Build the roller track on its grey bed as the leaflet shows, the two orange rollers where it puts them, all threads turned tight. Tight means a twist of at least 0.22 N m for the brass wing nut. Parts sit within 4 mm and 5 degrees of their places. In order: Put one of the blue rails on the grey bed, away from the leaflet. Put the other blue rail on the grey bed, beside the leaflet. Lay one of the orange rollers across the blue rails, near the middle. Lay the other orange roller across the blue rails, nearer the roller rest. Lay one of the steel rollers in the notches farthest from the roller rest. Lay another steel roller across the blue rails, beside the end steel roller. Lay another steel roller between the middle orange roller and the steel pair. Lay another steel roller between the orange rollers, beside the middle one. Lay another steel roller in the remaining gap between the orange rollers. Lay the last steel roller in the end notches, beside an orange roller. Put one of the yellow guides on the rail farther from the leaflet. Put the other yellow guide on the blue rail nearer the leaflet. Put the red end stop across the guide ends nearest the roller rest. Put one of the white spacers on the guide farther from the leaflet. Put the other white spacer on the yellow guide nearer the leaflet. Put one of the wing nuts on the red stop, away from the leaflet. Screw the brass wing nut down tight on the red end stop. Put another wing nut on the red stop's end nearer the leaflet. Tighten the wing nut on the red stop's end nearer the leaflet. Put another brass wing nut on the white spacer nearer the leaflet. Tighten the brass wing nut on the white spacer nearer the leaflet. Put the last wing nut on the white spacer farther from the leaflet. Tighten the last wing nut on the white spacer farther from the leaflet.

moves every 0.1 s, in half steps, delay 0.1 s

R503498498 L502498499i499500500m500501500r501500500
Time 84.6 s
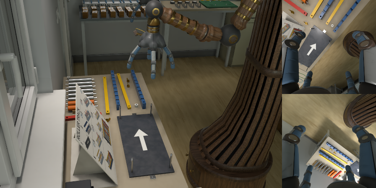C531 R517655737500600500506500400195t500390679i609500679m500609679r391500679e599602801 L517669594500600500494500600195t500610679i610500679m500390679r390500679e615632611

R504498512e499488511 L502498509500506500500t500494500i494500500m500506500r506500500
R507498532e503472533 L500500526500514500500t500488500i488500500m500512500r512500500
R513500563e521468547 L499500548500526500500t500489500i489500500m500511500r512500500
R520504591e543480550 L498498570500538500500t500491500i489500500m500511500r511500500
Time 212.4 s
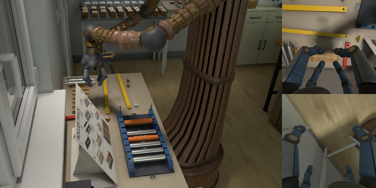C531 R428779778500600500544500410195t500390679i609500679m500609679r391500679e518658803 L438708626502600500585498448049t500535679i534500679m500466679r466500679e514618558

L434484581e440492589
L433484580501498504500e442486592
L433482580e446484597
L436482577501498504500e450486602
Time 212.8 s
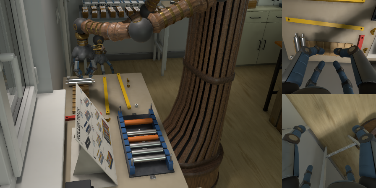C531 R428778778500600500544500410195t500390679i609500679m500609679r391500679e518658803 L424705641501600500586499449049t500535679i534500679m500466679r466500679e504616573

L439484572e458484600
L453486554501498504500
L470490536
L485494514
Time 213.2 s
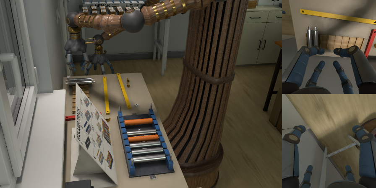C531 R428779778500600500544500410195t500390679i609500679m500609679r391500679e518658803 L411702657501600500587499451049t500535679i534500679m500466679r466500679e494612595

hold
L503498498
hold
B499500499
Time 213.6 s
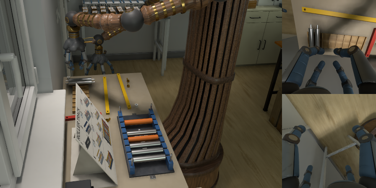C531 R429778778500600500544500410195t500390679i609500679m500609679r391500679e518658803 L410702657500600500587500451049t500535679i534500679m500466679r466500679e494612596

B493501490
B484504475
B477506465
B479505469
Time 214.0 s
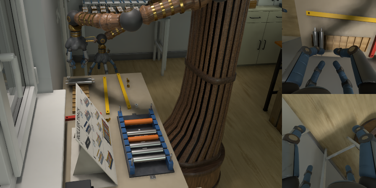C531 R437779787501600500539500408195t500390679i609500679m500609679r391500679e525658806 L413703667500600501584500446049t500535679i534500679m500466679r466500679e494612600

B488502484
hold
hold
hold
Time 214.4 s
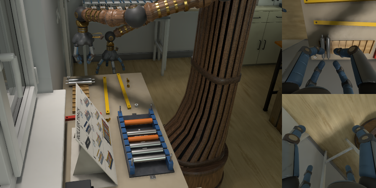C531 R448778795500600500535500406195t500390679i609500679m500609679r391500679e538658811 L418702676499600500582501443049t500535679i534500679m500466679r466500679e496612608

hold
hold
hold
hold
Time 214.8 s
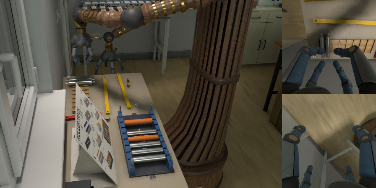C531 R446778795500600500535500406195t500390679i609500679m500609679r391500679e538658811 L417702675500600500582500443049t500535679i534500679m500466679r466500679e495612607

hold
hold
hold
R503504500e496508498 L504504499e499508508
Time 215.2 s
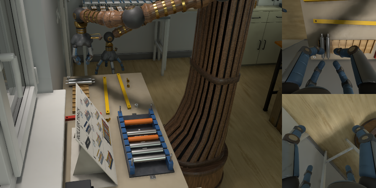C531 R446779794500600500535500406195t500390679i609500679m500609679r391500679e538658811 L417702675500600500582500443049t500535679i534500679m500466679r466500679e495612607

R503518500e496522498 L504518499e499522508
R504534499e493538498 L504534499e499538508
R502546499e492546496 L504546499e500546510
R502554499e490548493 L502554499e500552513
